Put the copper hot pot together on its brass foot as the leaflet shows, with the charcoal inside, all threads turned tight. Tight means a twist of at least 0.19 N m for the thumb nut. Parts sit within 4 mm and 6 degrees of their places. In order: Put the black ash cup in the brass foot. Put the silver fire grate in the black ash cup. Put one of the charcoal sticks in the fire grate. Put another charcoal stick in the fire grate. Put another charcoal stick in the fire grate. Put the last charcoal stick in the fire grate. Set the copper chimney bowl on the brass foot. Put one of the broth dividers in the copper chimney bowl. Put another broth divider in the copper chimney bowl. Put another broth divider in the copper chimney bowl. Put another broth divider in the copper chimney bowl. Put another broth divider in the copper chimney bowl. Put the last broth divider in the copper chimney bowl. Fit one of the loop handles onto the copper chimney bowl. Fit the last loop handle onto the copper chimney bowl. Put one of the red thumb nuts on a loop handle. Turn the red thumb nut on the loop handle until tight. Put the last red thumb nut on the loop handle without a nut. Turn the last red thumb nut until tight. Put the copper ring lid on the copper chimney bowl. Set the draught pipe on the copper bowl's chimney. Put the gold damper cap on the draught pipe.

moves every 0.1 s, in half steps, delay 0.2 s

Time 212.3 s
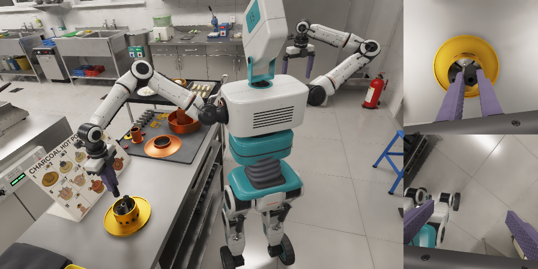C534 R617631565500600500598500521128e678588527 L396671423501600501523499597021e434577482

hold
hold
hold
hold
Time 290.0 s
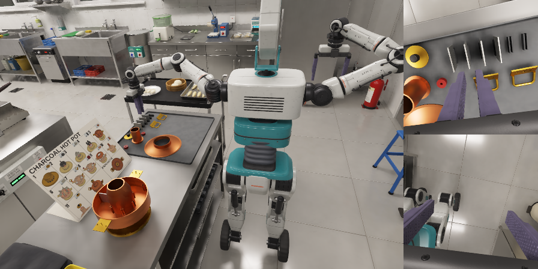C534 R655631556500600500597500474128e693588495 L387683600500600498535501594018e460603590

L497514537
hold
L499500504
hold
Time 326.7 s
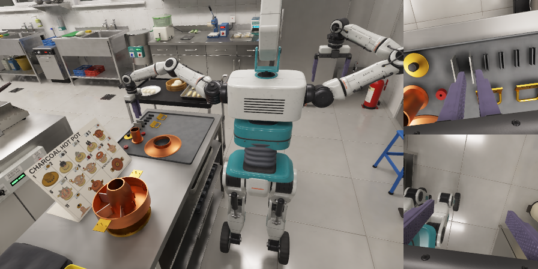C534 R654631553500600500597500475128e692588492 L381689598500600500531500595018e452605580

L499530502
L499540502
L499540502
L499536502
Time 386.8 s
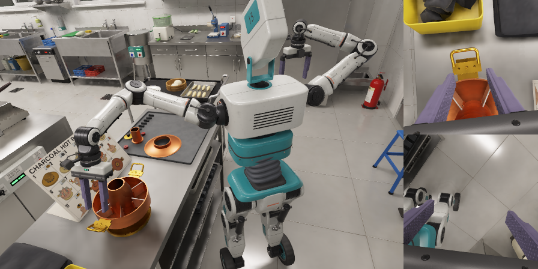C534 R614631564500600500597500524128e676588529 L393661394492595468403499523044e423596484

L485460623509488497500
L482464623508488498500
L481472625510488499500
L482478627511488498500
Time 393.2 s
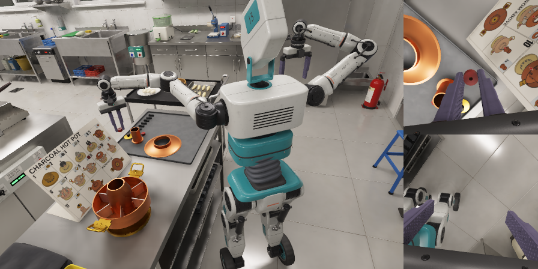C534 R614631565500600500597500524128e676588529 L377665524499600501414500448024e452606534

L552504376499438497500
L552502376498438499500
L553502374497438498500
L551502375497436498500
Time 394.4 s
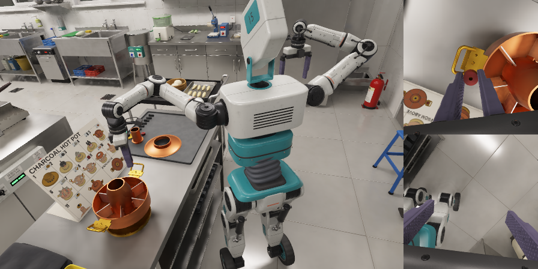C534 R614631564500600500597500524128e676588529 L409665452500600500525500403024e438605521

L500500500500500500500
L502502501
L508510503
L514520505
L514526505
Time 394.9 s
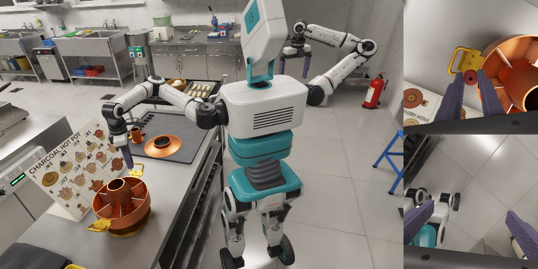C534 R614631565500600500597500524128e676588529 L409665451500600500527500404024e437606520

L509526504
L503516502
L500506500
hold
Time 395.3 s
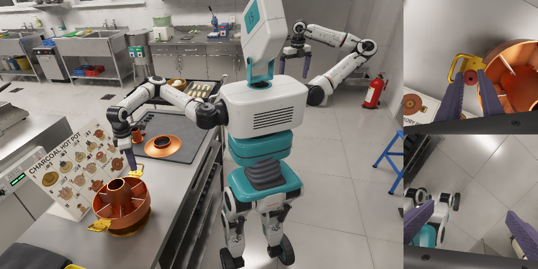C534 R614631565500600500597500524128e676588529 L412670452500600500527500404024e439607522

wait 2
L501504498
L501508498
L500510500
L499510502
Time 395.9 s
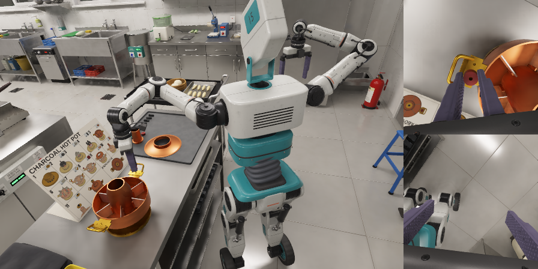C534 R614631565500600500597500524128e676588529 L412671451500600500527500404024e438608522

L500508500
L500508500
hold
hold
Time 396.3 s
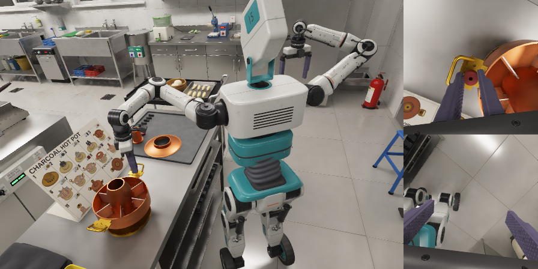C534 R614631565500600500597500524128e676588529 L412673452500600500527500404024e438608522

hold
hold
L500500500500546500500
L500500500500592500500
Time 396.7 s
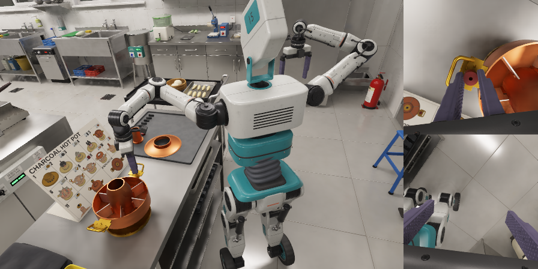C534 R614631565500600500597500524128e676588529 L412674452500600500527500404024e438608522

L500500500500608500500
L500500500500608500500
L500500500500608500500
L502500501500610500500
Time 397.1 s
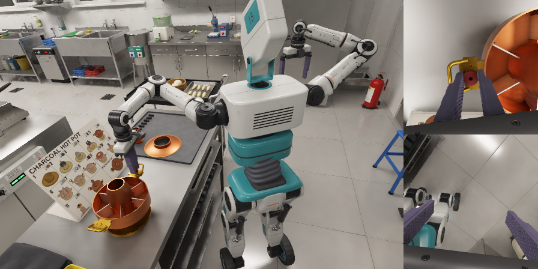C534 R614631565500600500597500524128e676588529 L412674452500600500473500404024e439605522

L502500501500610500500
L502500501500610500500
L502500501500610500500
L502500501500610500500
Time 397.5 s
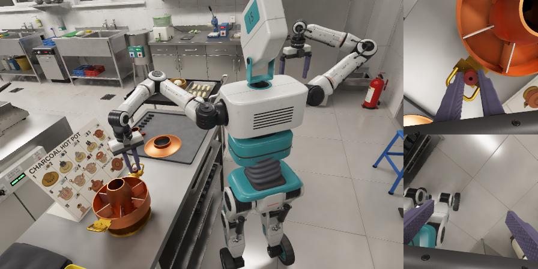C534 R614631565500600500597500524128e676588529 L412674451500600500411500454024e440600521

L502500501500610500500
L502500501500610500500e511462488
L502500501500608500500
L502500501500608500500
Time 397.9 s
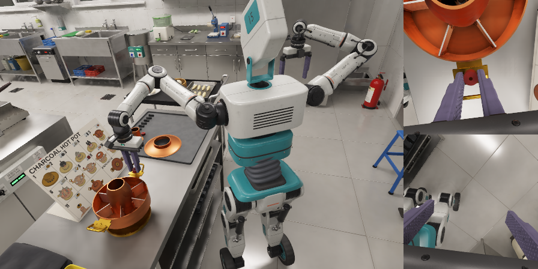C534 R614631565500600500597500524128e676588529 L412674451500600500406500535024e442594519

L502500501500610500500
L502500501500610500500
L500500500500610500500
L500500500500610500500
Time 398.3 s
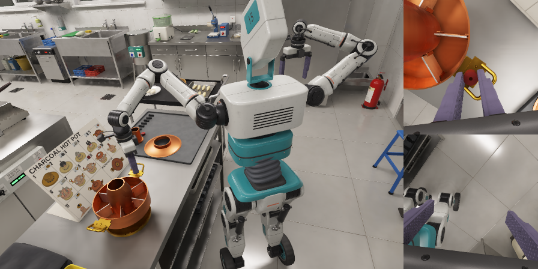C534 R614631565500600500597500524128e676588529 L412674452500600500462500592024e444586516

L500500500500610500500
L500500500500610500500
L500500500500610500500
L500498500500608500500
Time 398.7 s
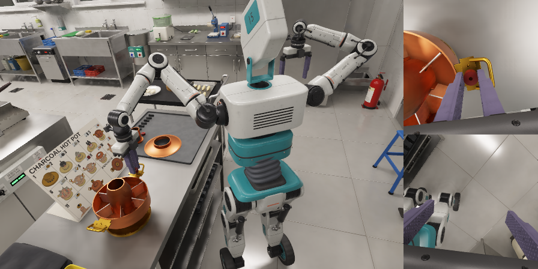C534 R614631565500600500597500524128e676588529 L412674452500600500533500595024e446577511

L500498500500608500500
L500498500500602500510
L500498500500564500508
L500498500500524500500
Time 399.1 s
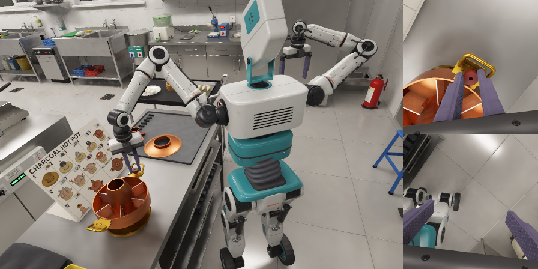C534 R614631565500600500597500524128e676588529 L412674452500600500595500531024e450568504

L500500500
L500500500500492500500
L500500500500454500500
L500500500500414500500
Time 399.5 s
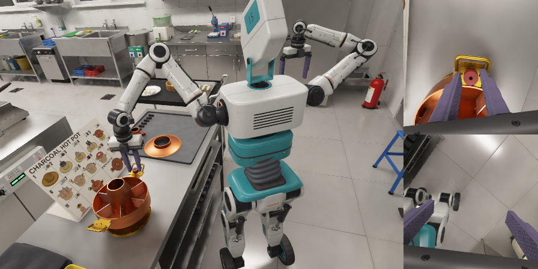C534 R614631565500600500597500524128e676588529 L412674452500600500600500501032e452565500

L500502500500396500500
L500500500500392500500
L500500500500392500500
L500500500500394500500
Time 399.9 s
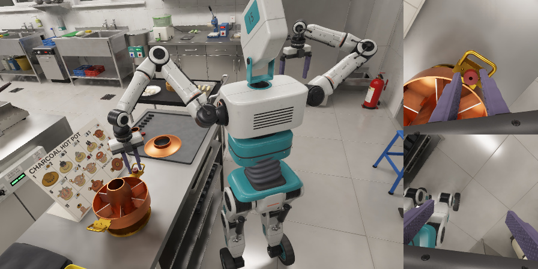C534 R614631565500600500597500524128e676588529 L412674452500600500585500552032e449571506

L500500500500394500500
L500500500499394502500
L500500500499394502500
L500500500502392501500
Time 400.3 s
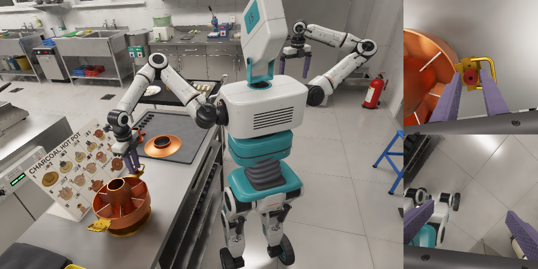C534 R614631565500600500597500524128e676588529 L412674452501600500521500598032e446580513

L500500500502392501500
L500502500500394500500
L500502500500394500500
L500500500500394500500
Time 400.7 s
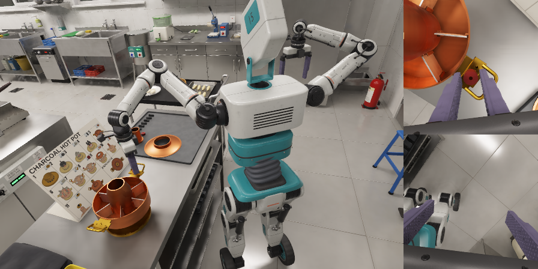C534 R614631565500600500597500524128e676588529 L412674452500600500444500583032e443588517

L500500500500394500500
L500500500500392500500
L500500500500392500500
L500500500501394498500
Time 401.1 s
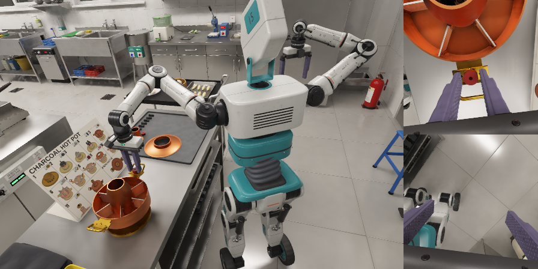C534 R614631565500600500597500524128e676588529 L412674452500600500404500527032e441595520

L500500500500394500500
L500500500500392500500
L500500500502392501500
L500500500502394501500
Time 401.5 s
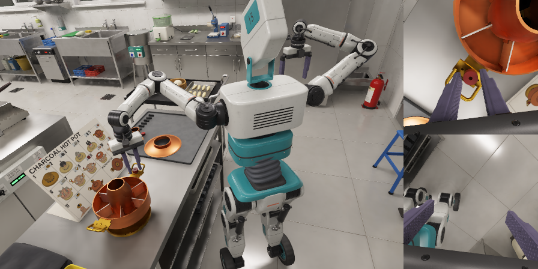C534 R614631565500600500597500524128e676588529 L412674452500600500420500440032e440602521

L500500500500394500500
L500500500500394500500
L500500500500394500500
L500500500501392498500
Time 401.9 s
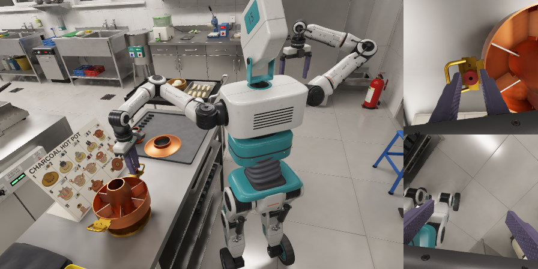C534 R614631565500600500597500524128e676588529 L412674452499600500478500402032e439607522

L500500500500392500500
L500500500502400501500
L500500500502438501500
hold
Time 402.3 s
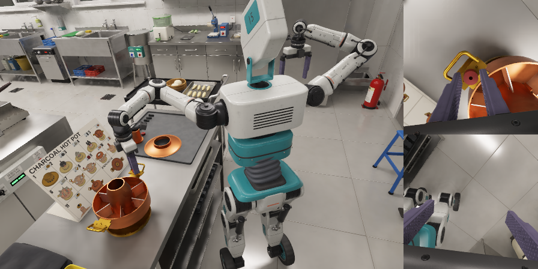C534 R614631565500600500597500524128e676588529 L412674452500600499563499423032e438611522

L500500500500498500500
hold
L500500500500500500468
hold
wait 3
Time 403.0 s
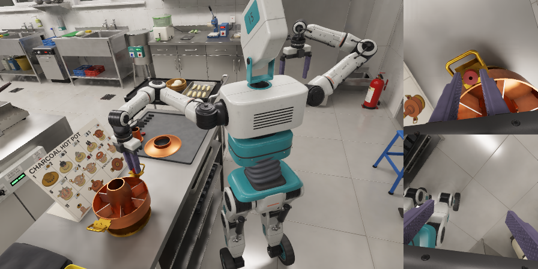C534 R614631565500600500597500524128e676588529 L412674451500600500582500443032e438612522

hold
L500500500500508500500
L500500500500544500500
L500500500500584500500
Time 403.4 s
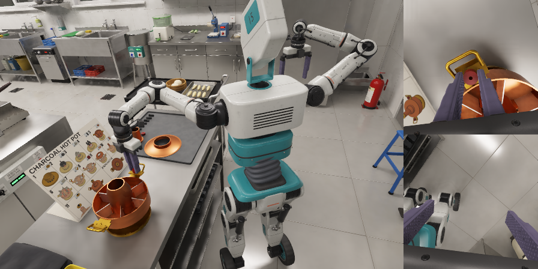C534 R614631565500600500597500524128e676588529 L412674452500600500582500443025e438612522

L500500500500604500500
L500500500500608500500
L500500500500606500500
L500500500500606500500
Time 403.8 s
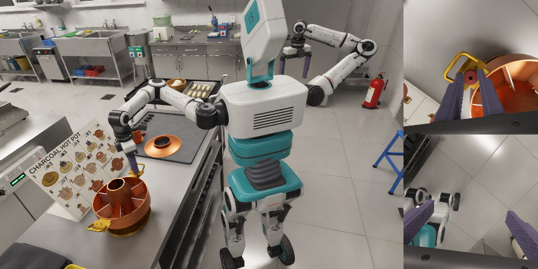C534 R614631565500600500597500524128e676588529 L412674452500600500542500409025e438609522

L500500500500608500500
L500500500500608500500
L500500500500606500500
L500500500500606500500
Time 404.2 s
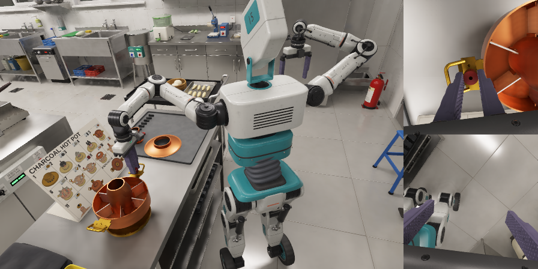C534 R614631565500600500597500524128e676588529 L412674452500600500464500407025e439605521

L500500500500606500500
L500500500500608500500
L500500500500608500500
L500500500500606500500
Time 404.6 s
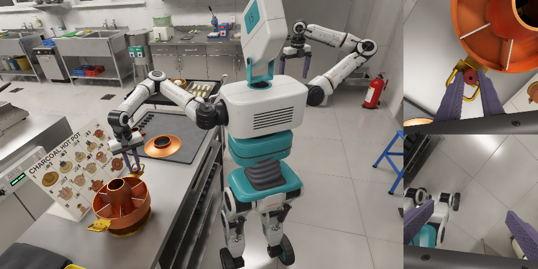C534 R614631565500600500597500524128e676588529 L412674452500600500408500461025e440600521

L500500500500606500500
L500500500500608500500
L500500500500608500500
L500500500500606500500
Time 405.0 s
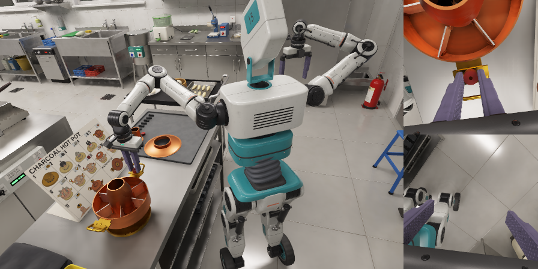C534 R614631565500600500597500524128e676588529 L412674452500600500405500530025e442593519

L500500500500606500500
L500500500500606500500
L500500500500606500500
L500500500500608500500
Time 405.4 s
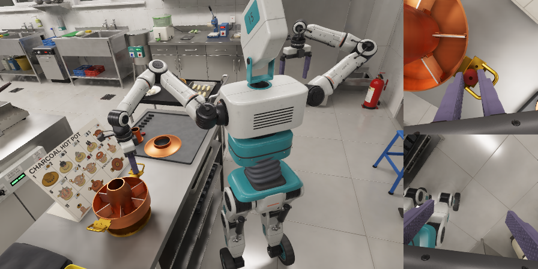C534 R614631565500600500597500524128e676588529 L412674452500600500466500594025e444586517

L500500500500608500500
L500500500500606500500
L500500500500606500500
L500500500500606500500
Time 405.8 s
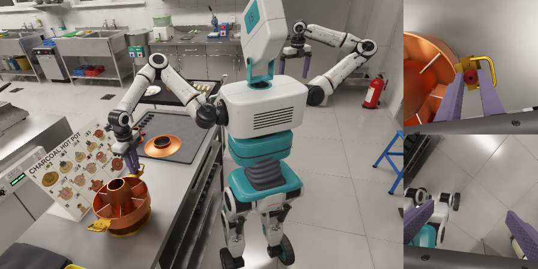C534 R614631565500600500597500524128e676588529 L412674452500600499544500590025e447578512

L500498500500606500500
L500498500500600500510
L500498500500562500507
L500498500500522500500
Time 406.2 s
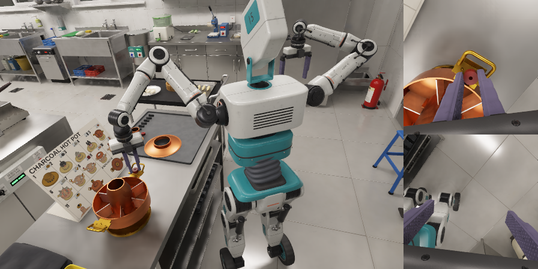C534 R614631565500600500597500524128e676588529 L412674451500600499595500531025e450569505

hold
hold
hold
L500502500500492500500
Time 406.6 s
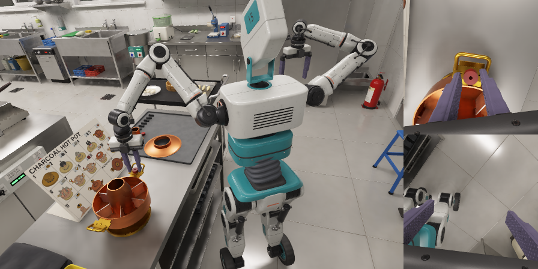C534 R614631565500600500597500524128e676588529 L412674451500600499600500503032e451566502

L500502500500456500500
L500500500501414498500
L499500502500396500500
L500500500500394500500
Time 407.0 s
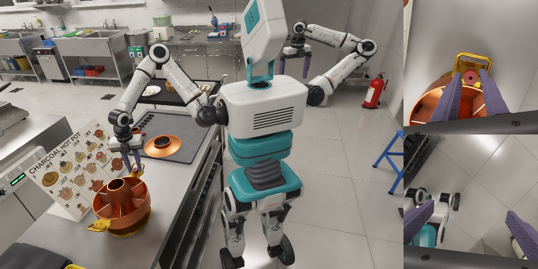C534 R614631564500600500597500524128e676588529 L412674451500600499599500517032e451568503

L501500498500394500500
L500500500502392501500
L500500500500392500500
L500500500500394500500
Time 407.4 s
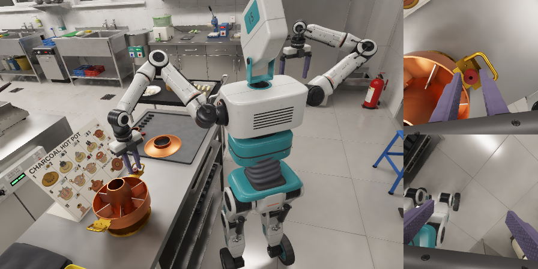C534 R614631565500600500597500524128e676588529 L412674451500600500565500576032e447576511

L500500500500394500500
L500502500500394500500
L500500500500394500500
L500500500500392500500
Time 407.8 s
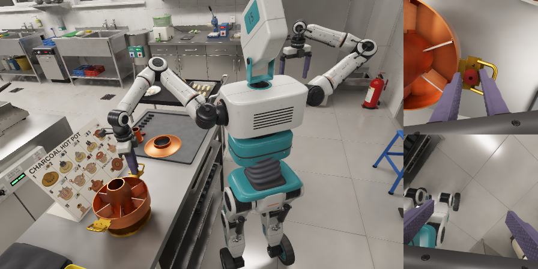C534 R614631565500600500597500524128e676588529 L412674452500600500490500599032e444585516

L500500500500392500500
L500500500500394500500
L500500500500394500500
L500500500500394500500
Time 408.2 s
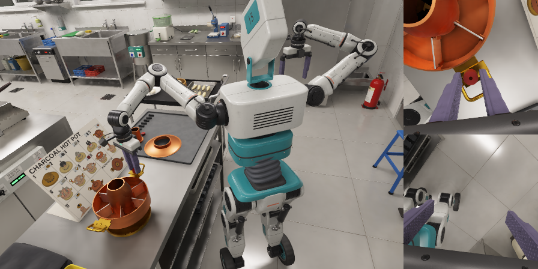C534 R614631565500600500597500524128e676588529 L412674452500600500415500553032e442593519

L500500500500392500500
L500500500500392500500
L500500500500394500500
L500500500500394500500
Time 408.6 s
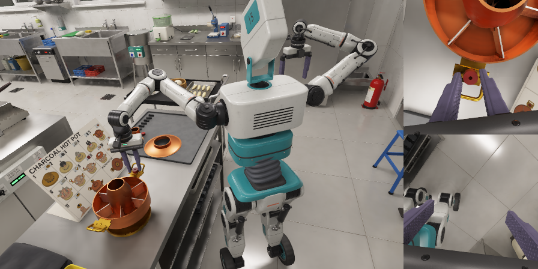C534 R614631565500600500597500524128e676588529 L412674452500600500403500475032e440599521

L500500500500394500500
L500502500500394500500
L500502500500392500500
L500500500502392501500
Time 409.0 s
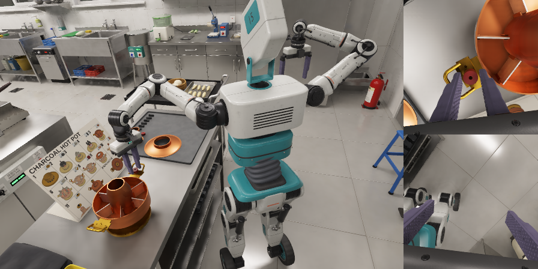C534 R614631565500600500597500524128e676588529 L412674452500600500450500413032e439605522

L500500500502394501500
L500500500501394498500
L500500500501392498500
L500500500500400500500
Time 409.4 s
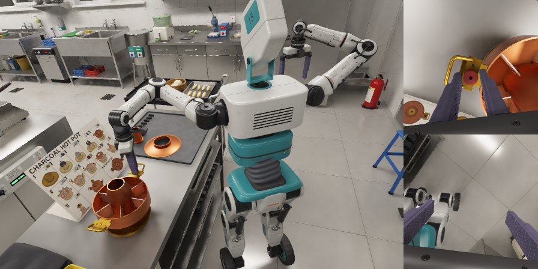C534 R614631565500600500597500524128e676588529 L412674452499600500529500404032e438609522

L500500500500438500500
L500500500500478500500
L500500500
hold
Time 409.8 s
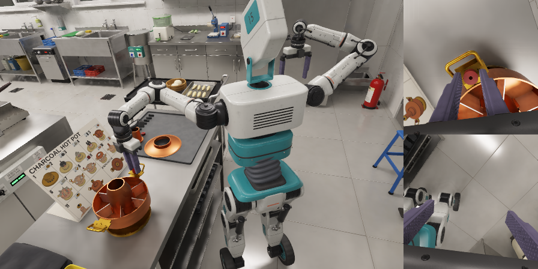C534 R614631565500600500597500524128e676588529 L412674452500600500582500443032e438613522

L500500500500502500468
hold
hold
hold
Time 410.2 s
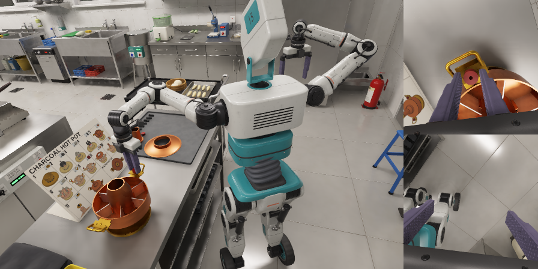C534 R614631565500600500597500524128e676588529 L412674452500600500583500444032e438613522

hold
hold
L500500500500506500500
L500500500500544500500
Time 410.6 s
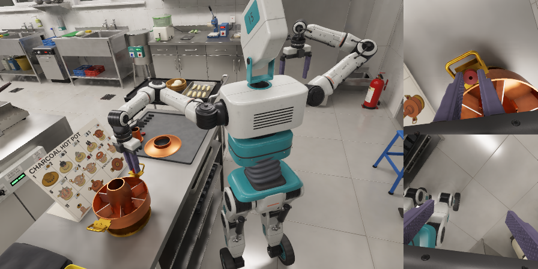C534 R614631565500600500597500524128e676588529 L412674451500600500582500443025e438613522

L500500500500586500500
L500500500500604500500
L500500500500606500500
L500500500500606500500
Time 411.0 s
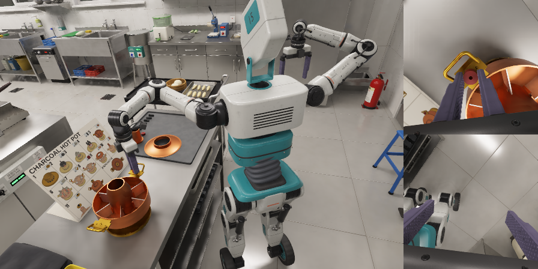C534 R614631565500600500597500524128e676588529 L412674452500600500551500414025e438611522

L500500500500608500500
L500500500500608500500
L500500500500606500500
L500500500500606500500
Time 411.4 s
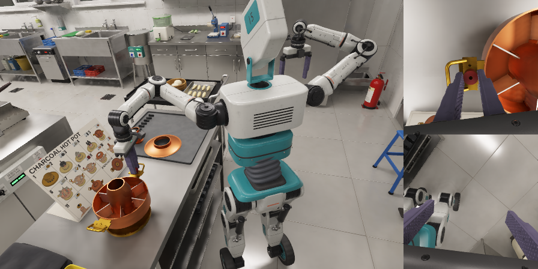C534 R614631565500600500597500524128e676588529 L412674452500600500474500404025e439607522

L501500498500608500500
L501500498500608500500
L501500498500608500500
L500500500500608500500
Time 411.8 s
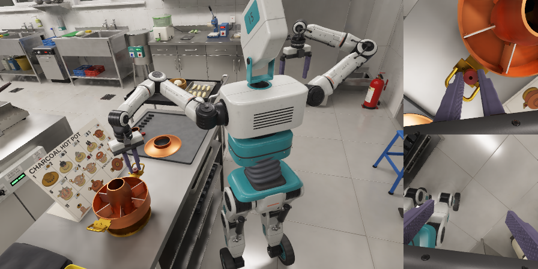C534 R614631565500600500597500524128e676588529 L412674452500600500412500452025e440601521

L500500500500606500500
L500500500500606500500
L500498500500608500500
L500498500500608500500
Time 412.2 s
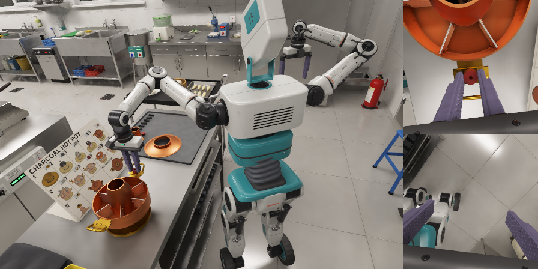C534 R614631565500600500597500524128e676588529 L412674452500600500405500530025e441596520

L498498499500606500500
L498498499500608500500
L498498499500608500500
L500498500500606500500
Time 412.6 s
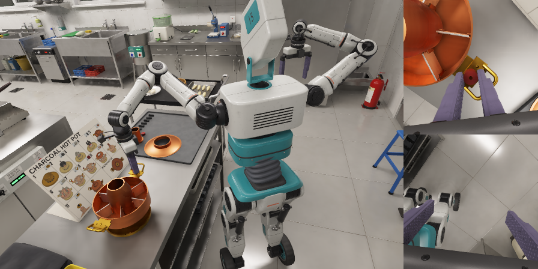C534 R614631565500600500597500524128e676588529 L412674452500600500456500590025e443589517

L500498500500606500500
L500498500500608500500
L500498500500608500500
L500498500500608500500
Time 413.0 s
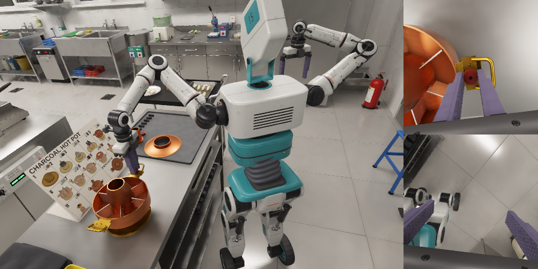C534 R614631565500600500597500524128e676588529 L412674452500600500535500594025e445581514

L500498500500606500500
L500498500500606500500
L500498500500600500510
L500498500502562501507
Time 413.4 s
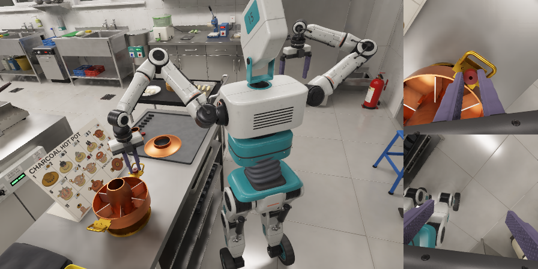C534 R614631565500600500597500524128e676588529 L412674451500600500592500539025e448572508

L500498500502522501500
hold
hold
hold
